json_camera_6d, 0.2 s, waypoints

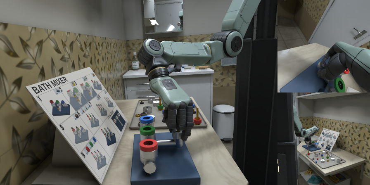R 117 115 577, 6 97 23, 38 19 -90, 24, tips 20 26 148, 20 86 150, 8 53 89, -14 48 79. Base. Camera 337, -7 -97 -23
{"arm": {"position": [0.117, 0.115, 0.577], "rotation": [0.922, -0.146, 0.360, 0.383, 0.187, -0.905], "gripper": 0.024, "thumb": [0.020, 0.026, 0.148], "index": [0.020, 0.086, 0.150], "middle": [0.008, 0.053, 0.089], "ring": [-0.014, 0.048, 0.079]}, "base": [0.000, 0.000, 0.000]}

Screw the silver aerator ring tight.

{"arm": {"position": [0.117, 0.114, 0.577], "rotation": [0.757, -0.208, 0.619, 0.649, 0.129, -0.750], "gripper": 0.018, "thumb": [0.020, 0.029, 0.148], "index": [0.020, 0.081, 0.150], "middle": [0.008, 0.052, 0.089], "ring": [-0.013, 0.048, 0.079]}, "base": [0.000, 0.000, 0.000]}
